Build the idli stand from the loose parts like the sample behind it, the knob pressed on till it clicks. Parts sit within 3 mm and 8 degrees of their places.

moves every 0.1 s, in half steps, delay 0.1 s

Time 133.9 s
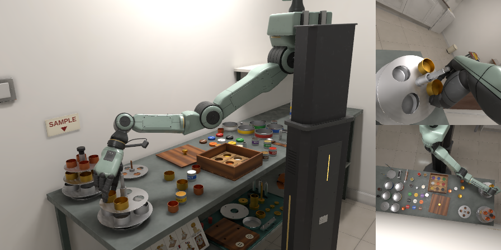C517 R427637505480598504480500402031t519520649i520588650m508554576r486552568e521582562

R509434516498508494500t500491500i500511500m500500507r500499506
R518426534498514491500t500494500i500508500m500500507r500499506
R531448557497516490500t500498500m499500507r500499506
R540480575496520485500m499499506r500498505
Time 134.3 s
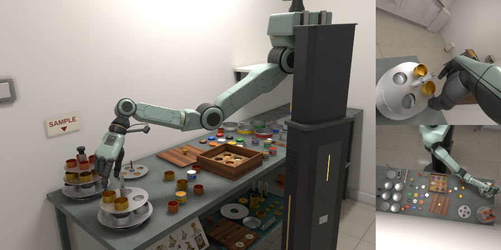C517 R430623510484599504473499404045t519512649i519599650m508553584r486550574e521584563

R544506584495522484500r500499504
R548522589494524482500m500500502
R549532591493526480500r500500501
R549532591493528480500
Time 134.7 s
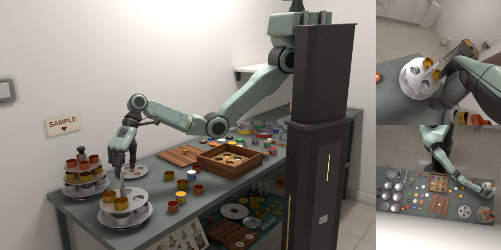C517 R440625529496600501457499410045t519512649i519600650m508552589r486549579e528597573

R549534591491530482500
R549536591488530481500
R549536591488528481500
R549534591489528483500
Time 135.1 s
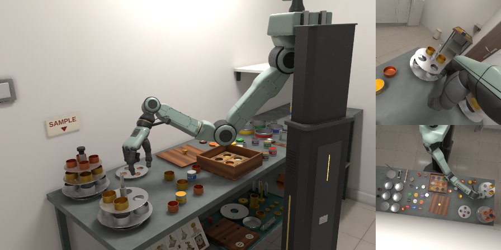C517 R451632548508599492438499422045t519512649i519600650m508553589r486549579e538609584

R549534591488528484500
R550534592486528485500
R549536591487526487500
R548536589489524489500
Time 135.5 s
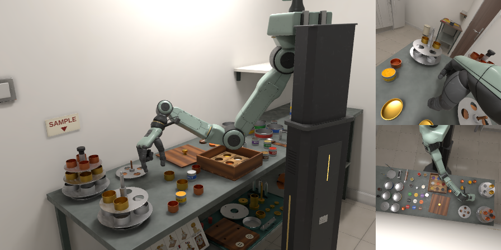C517 R462639568515597480422499437045t519512649i519600650m508553589r486549579e551619594

R547540585488520491500
R544542577490518493500
R533540556492514493500
R517534532496508495500
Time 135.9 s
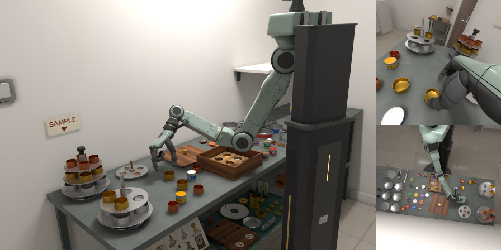C517 R472648585517593469413499450045t519512649i519600650m508553589r486549579e563625601

R507522512
R502510503
hold
R500498500500500500500
